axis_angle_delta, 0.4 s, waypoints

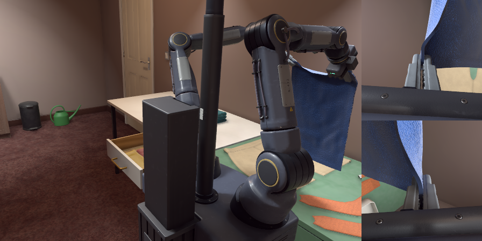R 567 -82 1310, 77 -1 -64, 64 -1 77, 3. L 572 160 1334, 65 -53 -54, -64 0 -77, 3. Base. Camera -521 -567 1491, 54 77 -33, 82 -57 2

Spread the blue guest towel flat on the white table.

right position: 0.0 0.0 0.0; rotation: -0.65 -0.75 -0.06 0.1; gripper: 0.0
left position: 0.0 0.0 0.0; rotation: 0.60 0.29 -0.75 0.1; gripper: 0.1
base: -0.2 4.7 -0.1
